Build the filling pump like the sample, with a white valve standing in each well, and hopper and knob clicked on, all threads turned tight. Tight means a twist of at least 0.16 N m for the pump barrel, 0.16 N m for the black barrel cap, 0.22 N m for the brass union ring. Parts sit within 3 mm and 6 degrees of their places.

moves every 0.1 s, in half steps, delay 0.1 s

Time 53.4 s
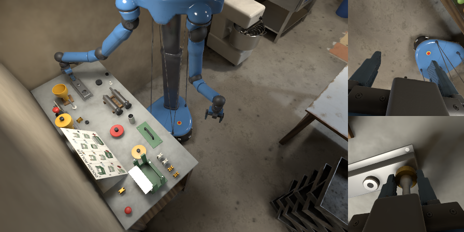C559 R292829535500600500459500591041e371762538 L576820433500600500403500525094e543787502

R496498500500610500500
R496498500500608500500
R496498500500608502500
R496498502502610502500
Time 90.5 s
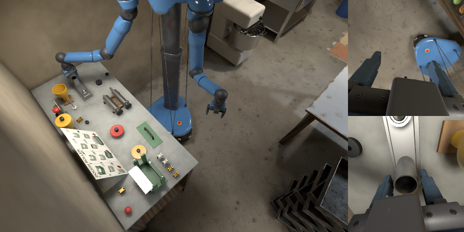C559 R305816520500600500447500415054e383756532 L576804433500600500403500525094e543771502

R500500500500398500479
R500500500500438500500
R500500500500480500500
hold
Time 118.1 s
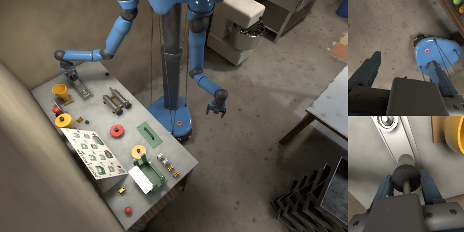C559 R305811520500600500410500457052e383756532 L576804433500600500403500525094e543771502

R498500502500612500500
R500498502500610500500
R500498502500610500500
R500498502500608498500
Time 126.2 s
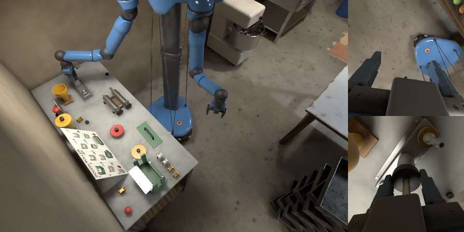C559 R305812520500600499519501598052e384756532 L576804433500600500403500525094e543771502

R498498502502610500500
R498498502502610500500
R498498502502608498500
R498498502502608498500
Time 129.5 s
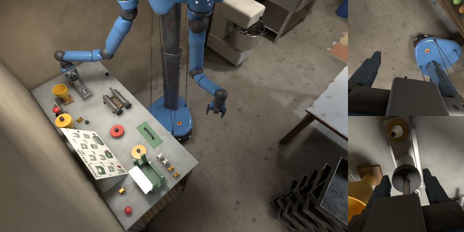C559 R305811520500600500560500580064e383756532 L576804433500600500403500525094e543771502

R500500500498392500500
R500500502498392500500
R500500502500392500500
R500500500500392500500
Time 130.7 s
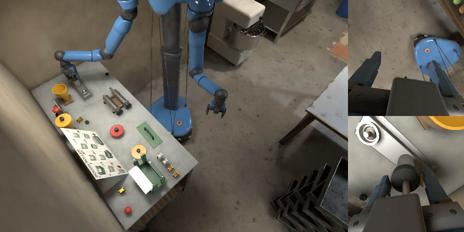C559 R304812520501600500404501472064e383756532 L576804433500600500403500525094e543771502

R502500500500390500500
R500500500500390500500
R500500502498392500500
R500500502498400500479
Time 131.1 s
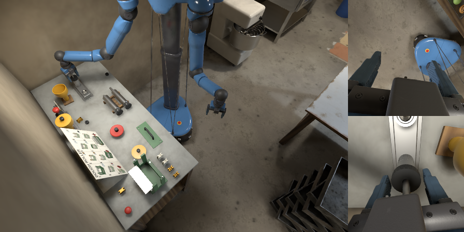C559 R305812520500600500457500410064e383756532 L576804433500600500403500525094e543771502

R500500500500438500500
R500500500500478500500
hold
hold
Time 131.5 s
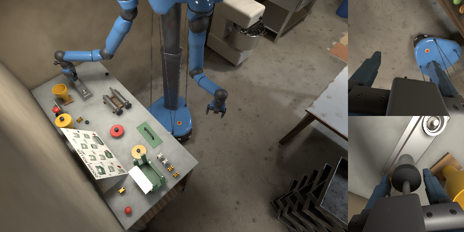C559 R304812520501600500494500400059e383756532 L576804433500600500403500525094e543771502

hold
R500498500500508500500
R500498500500548500500
R500498500500588500500
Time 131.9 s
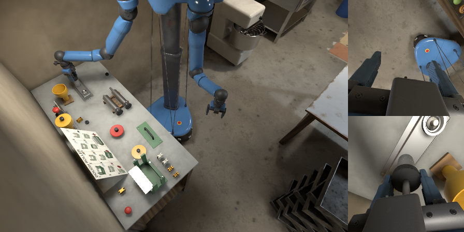C559 R304812520501600500492500400052e383756532 L576804433500600500403500525094e543771502

R500498500502604500500
R500498500502608500500
R500498500500610500500
R500498500502610500500
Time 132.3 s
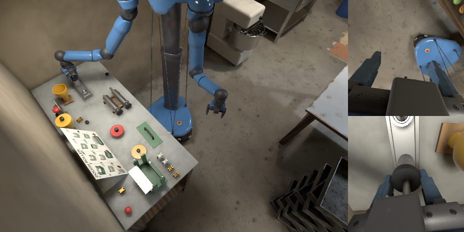C559 R305812520500600500426500432052e383756532 L576804433500600500403500525094e543771502

R500498500502608500500
R500498500500608500500
R498498500500610500500
R498498500500608500500
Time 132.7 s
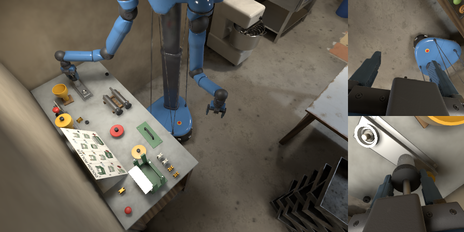C559 R305812520500600500400500510052e384756532 L576804433500600500403500525094e543771502

R498498500500608500500
R498498500500608500500
R498498500500608500500
R498498500500610500500
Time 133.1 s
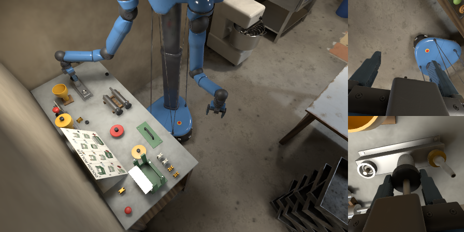C559 R305812520500600500440500580052e384756532 L576804433500600500403500525094e543771502

R496498500500610500500
R496496500500608500500
R496496502500608500500
R496496502500610500500
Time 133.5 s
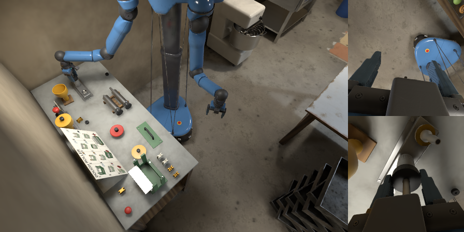C559 R305812520501600500519500598052e383756532 L576804433500600500403500525094e543771502

R496496502502610500500
R498496502502610500500
R498496502502610500500
R498496502502608500500
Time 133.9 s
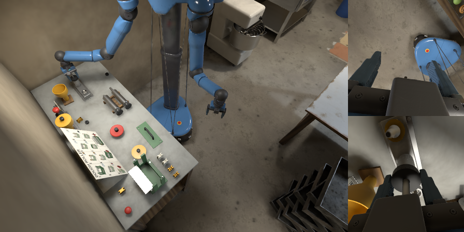C559 R305812520500600499591500542052e384756532 L576804433500600500403500525094e543771502

R498496504502608500500
R498496504502608500500
R500496504502610500500
R500496502500610500500
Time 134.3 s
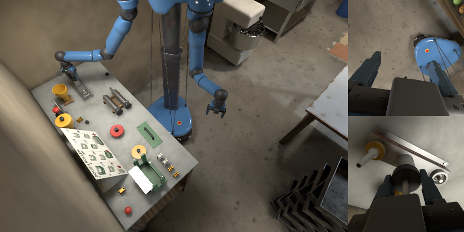C559 R305812520500600500596500471052e384756532 L576804433500600500403500525094e543771502

R500496502500610500500
R500496502500600500500
R500496502500562500500
hold
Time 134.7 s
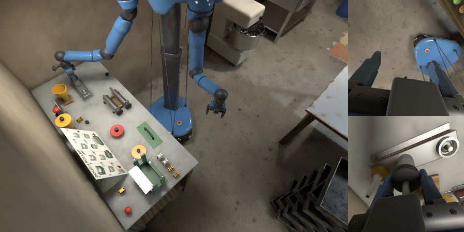C559 R304812520500600500544500410052e384756532 L575804433500600500403500525094e543771502

R500496502500504500500
hold
hold
R500496502500500500511
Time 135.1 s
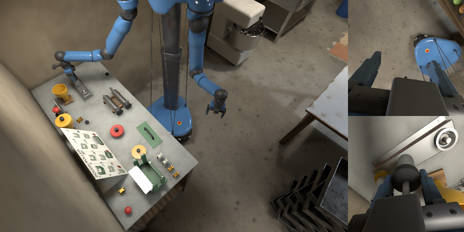C559 R304812520500600500535500406052e383756532 L576804433500600500403500525094e543771502

hold
hold
hold
R502500500500492498500
R502500500500458498500
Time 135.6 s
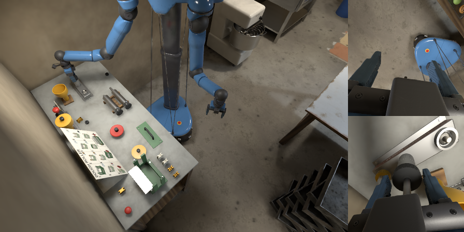C559 R304812520500600500535500406063e383756532 L576804433500600500403500525094e543771502

R502500498500424500500
R502502498500410500500
R500500500500406500500
R500500502500404500500
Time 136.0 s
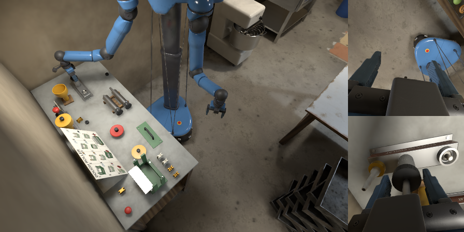C559 R305812520500600500575500434063e383756532 L576804433500600500403500525094e543771502

R500500502500406500500
R500500500498406500500
R500500500498406500500
R500500500500406500500
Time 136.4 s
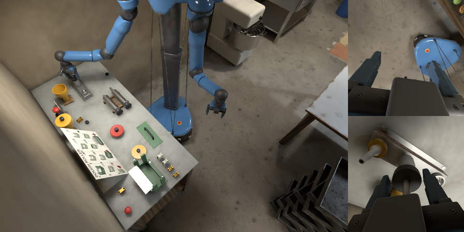C559 R304812520500600500600500510063e383756532 L576804433500600500403500525094e543771502

R500500500500406500500
R500500500500404500500
R500500500500412500479
R502500500500446500500
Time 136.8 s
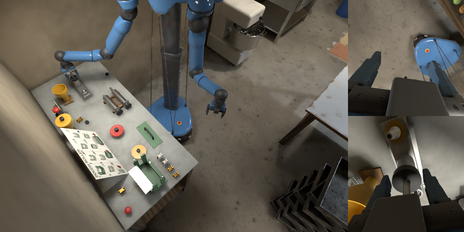C559 R304812520500600500568500573063e383756532 L576804433500600500403500525094e543771502

hold
R500500500500498500500
hold
hold
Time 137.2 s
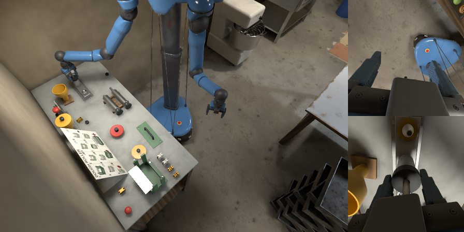C559 R305812520500600500556500583053e383756532 L576804433500600500403500525094e543771502

R500500500500508500500
R500500500500544500500
R500500500500580500500
R500500500500598500500
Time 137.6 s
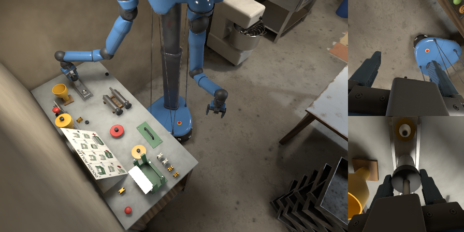C559 R305812520500600500574500568053e383756532 L576804433500600500403500525094e543771502

R500500500500602500500
R500498500500600500500
R500498500500600500500
R498498500500602500500
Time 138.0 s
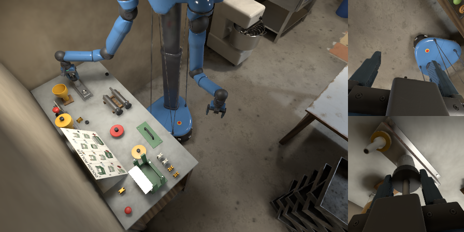C559 R305812520500600500600500507053e384756532 L576804433500600500403500525094e543771502

R498498500500596500500
R498498500500560500500
R498498502500524500500
hold
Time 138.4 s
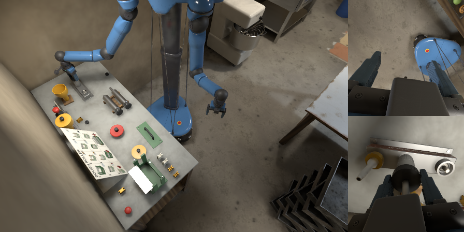C559 R305812520500600500586500450053e383756532 L576804433500600500403500525094e543771502

R500500502
R500500502500510500514
hold
hold
hold
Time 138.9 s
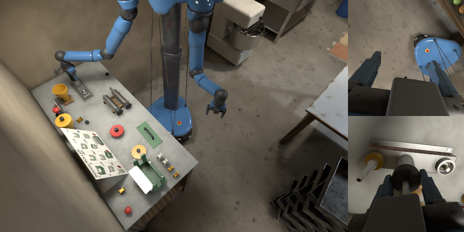C559 R305812520500600500586500448060e383756532 L576804433500600500403500525094e543771502

hold
hold
R500494498
R500470498
